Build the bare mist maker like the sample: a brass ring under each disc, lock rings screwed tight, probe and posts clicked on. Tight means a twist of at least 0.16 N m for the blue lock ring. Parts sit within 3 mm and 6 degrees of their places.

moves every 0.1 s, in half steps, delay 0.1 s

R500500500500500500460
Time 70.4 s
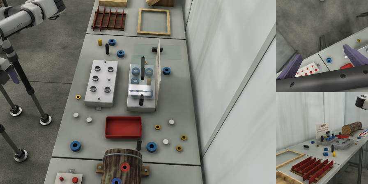C552 R392672382500600499533501594110e423633464

R506508507500500500460
R514520515500500500460
R528536530
R542554545500500500460
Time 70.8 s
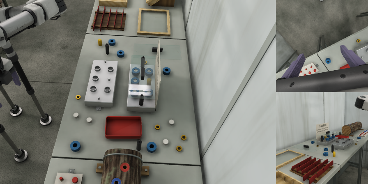C552 R394674384500600499533501594088e423634466

R551564553500500500460
R554568557500500500470
R556572558
R556572558
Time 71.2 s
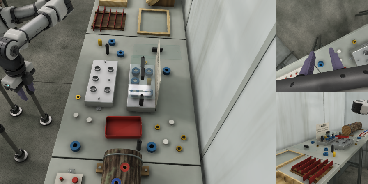C552 R405688396500600499533501594036e426643480

R556572560
R556570558502500500500
R554570559
R556570558
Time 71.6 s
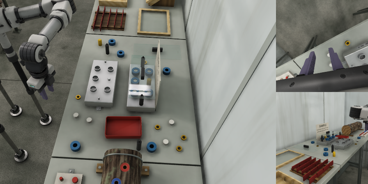C552 R418704408500600500533500594036e425654496

R556572558500500500500
R556572558
R554570559
R551566555
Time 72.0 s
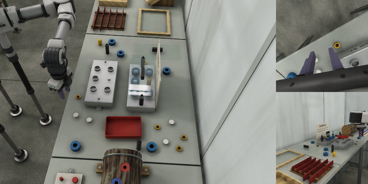C552 R430720421500600500533500594036e422663509

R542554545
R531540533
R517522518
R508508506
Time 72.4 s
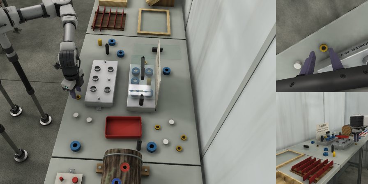C552 R438731430500600500533500594036e418669517

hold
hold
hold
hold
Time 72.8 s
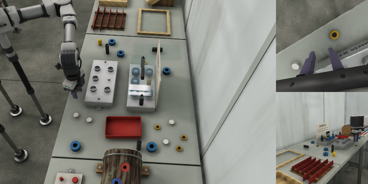C552 R439731430500600500533500594036e417669517

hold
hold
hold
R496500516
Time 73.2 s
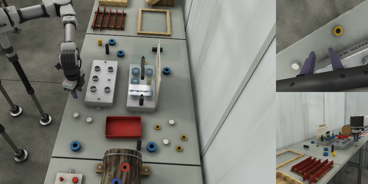C552 R439731430500600500533500594036e417669517

R490500533
R483498554500500502500
R477498566
R480500559
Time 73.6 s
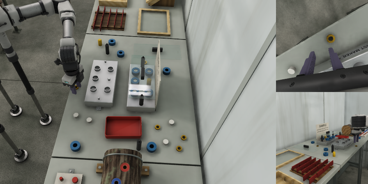C552 R436731439500600500533500594036e413669523

R486500541
R493500520
R498500507
hold
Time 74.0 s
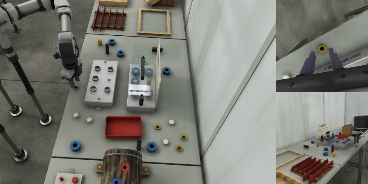C552 R433731446500600500533500594036e407668532

hold
R500516500
R502532500e500522500
R500534498e500524500
R500524498
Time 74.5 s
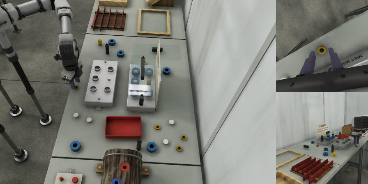C552 R433734446500600500533500594036e407670532

R500514500
hold
R500502500
R500502500500500498484
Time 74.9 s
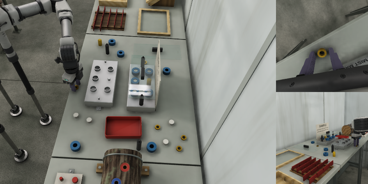C552 R433738446499600500533500594036e407672531

hold
hold
hold
hold
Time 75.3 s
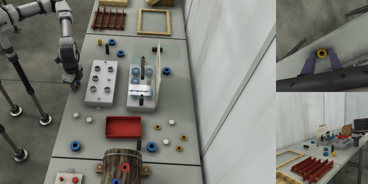C552 R433738446500600500533500594026e407672532

hold
hold
R500500500500500500496
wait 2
R502484500
R509468502500498500500
R528456505500494500500
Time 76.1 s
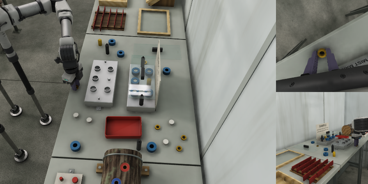C552 R433737446500600500533500594023e407672532

R548448511500490502500
R564444515500486500500
R572444517500484500500
R572452517502486500500
